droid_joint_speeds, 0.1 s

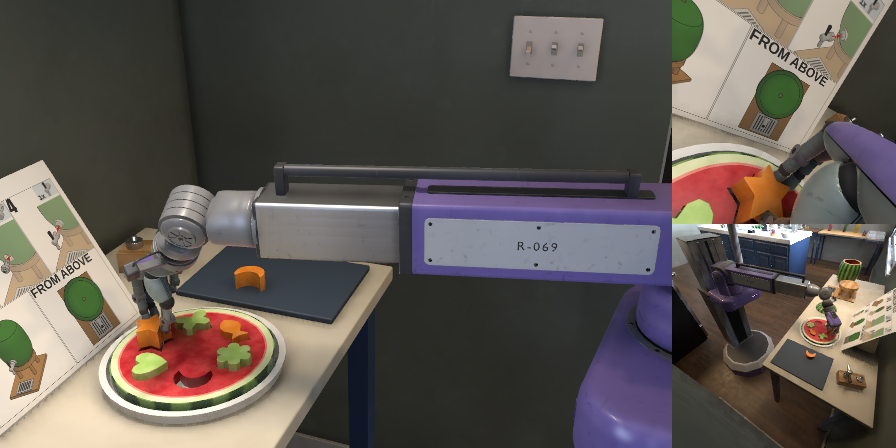R joints -20 89 161 -25 -60 42, 762 206 62, 0 -2 -100, 97 -26 0, 28, tips 15 25 122, 24 66 123, 7 69 123, -8 29 66, -17 31 59. Torso joints 580. Base. Camera 40 841 638, 48 -77 -42, -85 -52 -2

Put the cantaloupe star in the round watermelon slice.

[-0.01, -0.04, -0.004, -0.02, 0.03, 0.03, 0.86, 0.000, 0.000, 0.000, 0.000, 0.000, 0.000, 0.000, 0.000, 0.000, 0.000, 0.000, 0.000, 0.000, 0.000, 0.000, 0.000, 0.000, 0.000, 0.00]
